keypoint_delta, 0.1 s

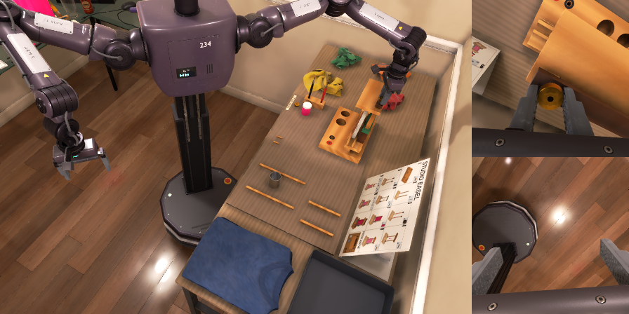R -436 841 574, 0 100 0, -95 0 -30, 110. L 628 875 981, 1 100 -1, 9 1 100, 27. Base. Camera 2000, 3 80 61, 100 -3 0

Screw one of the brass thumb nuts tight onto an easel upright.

R500500500501500500501500500 L500500500501500473499501527 B500500500
